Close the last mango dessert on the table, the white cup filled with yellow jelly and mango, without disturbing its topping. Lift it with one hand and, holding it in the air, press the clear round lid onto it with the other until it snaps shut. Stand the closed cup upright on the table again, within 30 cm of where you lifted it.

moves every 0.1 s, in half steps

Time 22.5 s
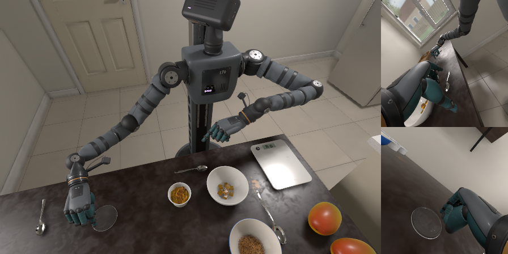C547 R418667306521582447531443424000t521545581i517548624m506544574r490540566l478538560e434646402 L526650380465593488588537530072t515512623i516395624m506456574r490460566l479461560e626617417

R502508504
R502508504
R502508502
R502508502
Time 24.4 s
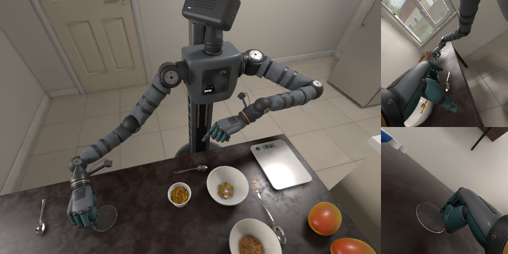C547 R418672306521582446530442424000t521545581i517548625m506544574r490540566l478538560e436647401 L526650380465593488588537530072t515512623i516395624m506456574r490460566l479461560e626617417

R509502511500498500500
R514502518502494500500
R522502522502490500500
R527500529500488500500
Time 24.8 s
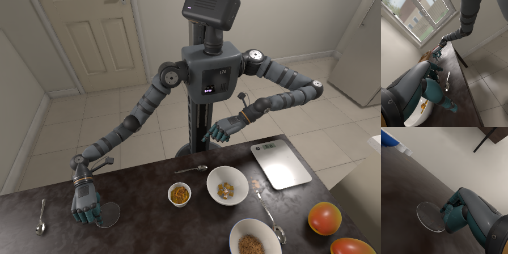C547 R421672309524582448534443426000t521544581i517549625m506544574r490540566l478538560e436649404 L526650380465593488588537530072t515512623i516395624m506456574r490460566l479461560e626617417

R530502535500486500500
R536502540500484500500i500498499
R542502545500482500500
R545502549502480500500
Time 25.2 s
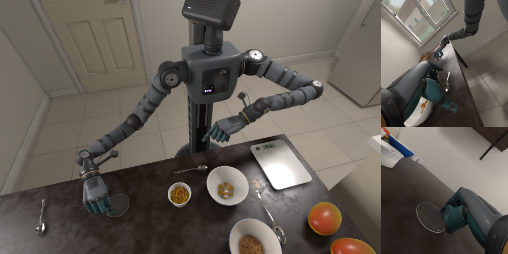C547 R429672318529582451543442430000t521544581i517547624m506544574r490540566l478538560e436652410 L526650380465593488588537530072t515512623i516395624m506456574r490460566l479461560e626617417

R550502556502476500500i500501500
R552502558500476498500i500501500
R554502558500476498500
R554502560502474500500
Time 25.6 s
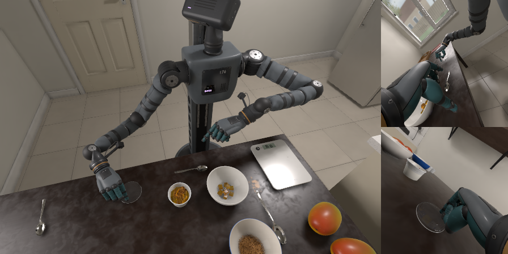C547 R440672330537582456554443439000t521544581i517547624m506544574r490540566l478538560e438656418 L526650380465593488588537530072t515512623i516395624m506456574r490460566l479461560e626617417

R554502560502474500500
R554502558500476500500
R554502560500474498500
R554502560502474498500
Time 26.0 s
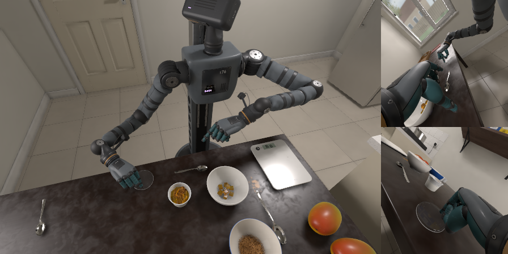C547 R451672343545582464564443450000t521544581i517547624m506544574r490540566l478538560e440659426 L526650380465593488588537530072t515512623i516395624m506456574r490460566l479461560e625617417

R552502558502476500500i500502501
R552502556502476500500
R549502551500478500500
R543502547500480500500
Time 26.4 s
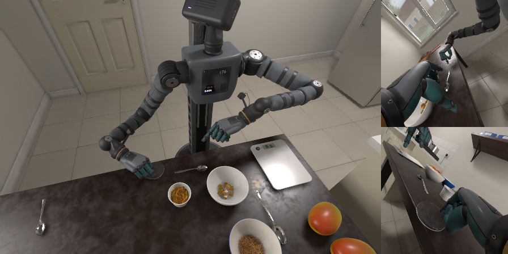C547 R461672354549582471572443460000t521544581i517549625m506544574r490540566l478538560e442660432 L526650380465593488588537530072t515512623i516395624m506456574r490460566l479461560e625617417

R538502542502482500500
R534502536502484498500i500499499
R529500531500488498500
R523500527500490500500i500498499
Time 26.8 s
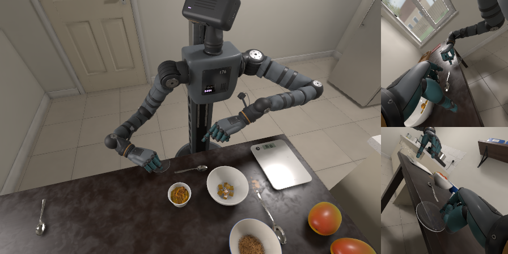C547 R468672361552582477575443467000t521544581i517547624m506544574r490540566l478538560e443661436 L526650380465593488588537530072t515512623i516395624m506456574r490460566l479461560e625617417

R518502520500490500500i499501500
R512502515
R509502511
hold
